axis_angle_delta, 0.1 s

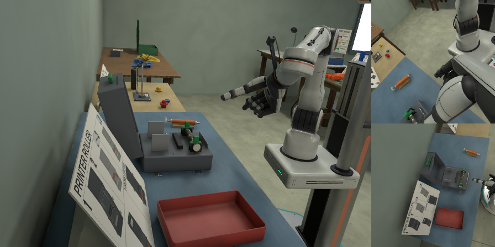R 451 200 225, 70 -43 -57, -70 -60 -40, 97, tips 21 -16 175, 22 143 178, 9 62 106, -14 57 94, -30 55 85. Camera 756 1184 527, -12 -92 -37, -99 10 7

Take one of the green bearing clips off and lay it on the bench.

position: 0.4 0.3 -0.4; rotation: -0.31 0.18 0.93 2.7; gripper: 9.3; thumb: 0.0 0.5 0.1; index: 0.0 -0.4 0.0; middle: 0.0 0.0 0.0; little: 0.0 0.0 0.0
